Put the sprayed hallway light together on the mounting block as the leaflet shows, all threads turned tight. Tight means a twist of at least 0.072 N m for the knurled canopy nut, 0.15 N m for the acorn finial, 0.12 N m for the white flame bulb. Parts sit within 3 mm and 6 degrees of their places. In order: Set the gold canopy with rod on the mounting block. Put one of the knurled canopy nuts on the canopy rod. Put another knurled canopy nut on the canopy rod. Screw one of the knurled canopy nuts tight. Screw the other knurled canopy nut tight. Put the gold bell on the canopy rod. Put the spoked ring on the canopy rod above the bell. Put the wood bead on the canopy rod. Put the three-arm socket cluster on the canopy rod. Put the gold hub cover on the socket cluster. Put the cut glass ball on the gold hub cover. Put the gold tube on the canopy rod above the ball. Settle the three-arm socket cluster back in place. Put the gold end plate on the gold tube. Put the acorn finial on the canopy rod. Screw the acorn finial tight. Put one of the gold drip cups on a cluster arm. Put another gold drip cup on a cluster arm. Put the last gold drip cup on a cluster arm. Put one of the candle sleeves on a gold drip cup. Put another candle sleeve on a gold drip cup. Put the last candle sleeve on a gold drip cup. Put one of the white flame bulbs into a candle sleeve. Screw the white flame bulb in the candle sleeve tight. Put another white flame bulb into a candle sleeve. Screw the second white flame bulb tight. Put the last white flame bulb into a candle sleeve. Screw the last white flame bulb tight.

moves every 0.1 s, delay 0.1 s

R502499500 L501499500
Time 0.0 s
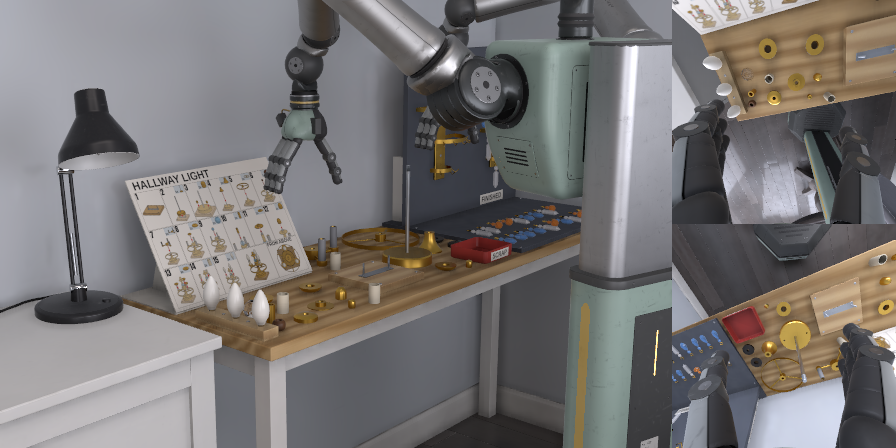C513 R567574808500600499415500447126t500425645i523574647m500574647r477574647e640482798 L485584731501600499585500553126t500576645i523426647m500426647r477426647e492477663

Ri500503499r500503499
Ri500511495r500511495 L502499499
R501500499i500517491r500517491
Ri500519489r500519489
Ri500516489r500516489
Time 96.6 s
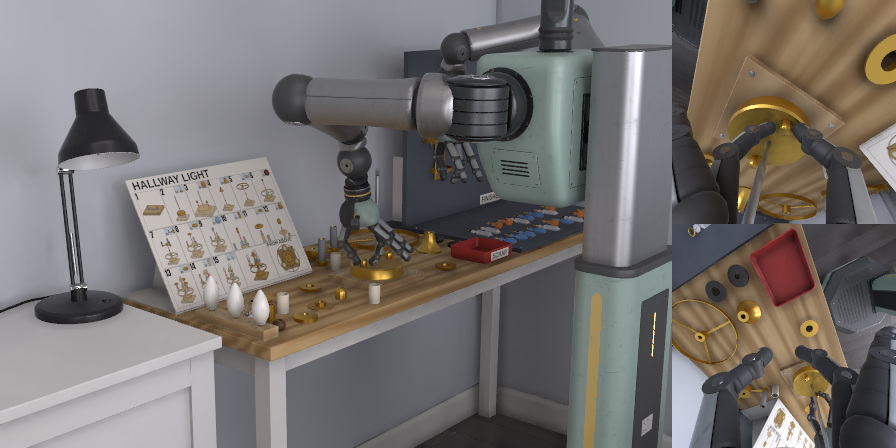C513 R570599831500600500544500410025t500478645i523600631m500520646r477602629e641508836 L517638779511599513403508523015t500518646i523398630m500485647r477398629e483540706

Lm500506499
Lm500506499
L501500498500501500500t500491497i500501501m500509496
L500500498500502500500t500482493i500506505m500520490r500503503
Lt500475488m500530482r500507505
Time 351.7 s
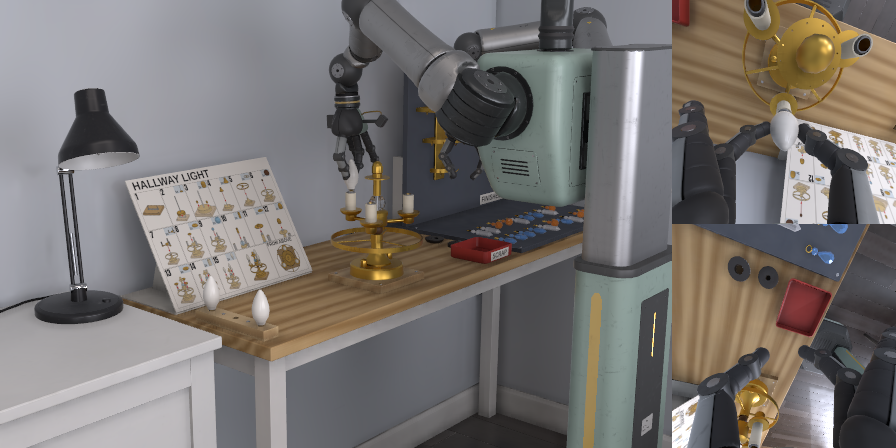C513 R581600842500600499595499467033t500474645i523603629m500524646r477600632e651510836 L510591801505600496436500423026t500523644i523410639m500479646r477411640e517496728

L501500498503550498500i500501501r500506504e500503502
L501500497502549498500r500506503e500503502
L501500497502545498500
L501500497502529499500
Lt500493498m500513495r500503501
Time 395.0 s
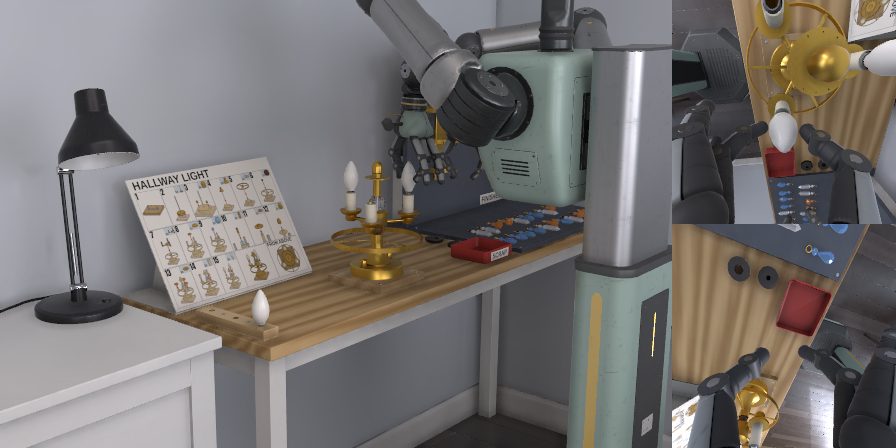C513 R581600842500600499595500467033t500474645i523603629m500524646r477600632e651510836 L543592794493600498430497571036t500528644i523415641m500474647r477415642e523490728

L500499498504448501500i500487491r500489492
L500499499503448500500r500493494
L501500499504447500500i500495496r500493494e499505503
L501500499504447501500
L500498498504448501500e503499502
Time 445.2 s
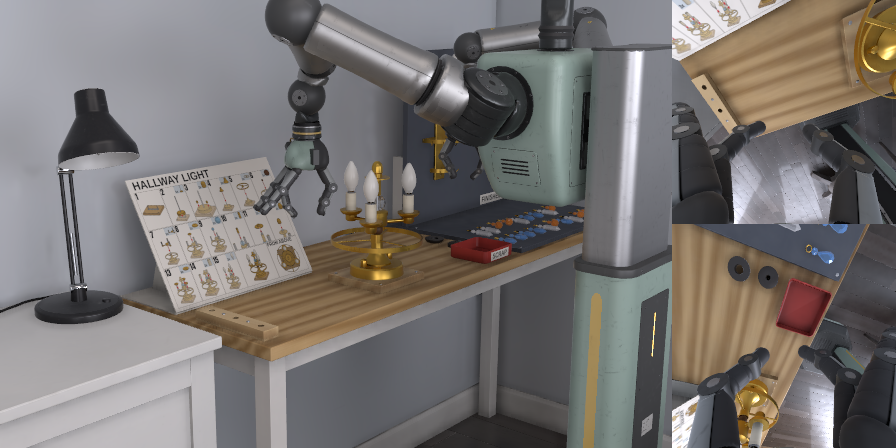C513 R580600842500600499595499467033t500474645i523603629m500524646r477600632e651510836 L486600738500600500593500537043t500531645i523400631m500471647r477399631e483500668

hold
hold
hold
hold
hold
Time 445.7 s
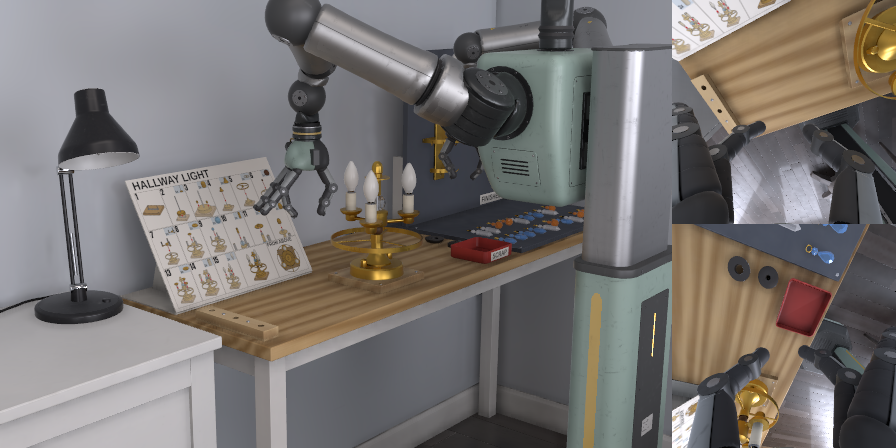C513 R580600842500600499595499467033t500474645i523603629m500524646r477600632e651510836 L486600738500600500593500538043t500531645i523400631m500471647r477399631e483501668

L500499499
hold
hold
hold
hold
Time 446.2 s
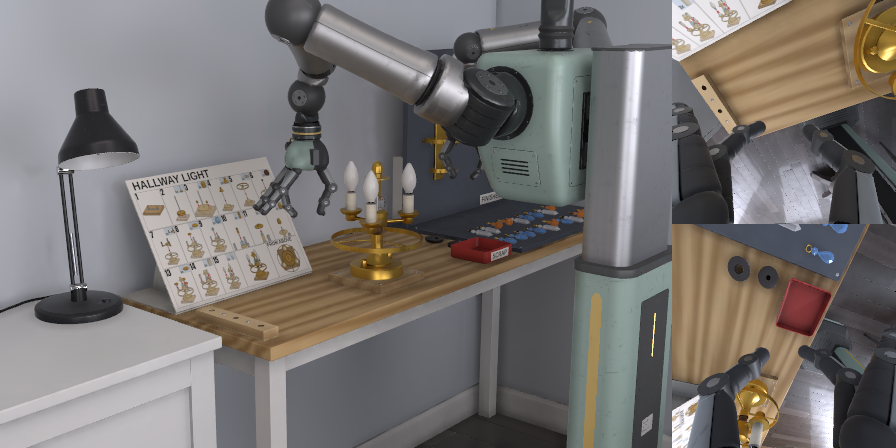C513 R580600842500600499595499467033t500474645i523603629m500524646r477600632e651510836 L486600738500600500593500538043t500531645i523400631m500471647r477399631e483501668

done
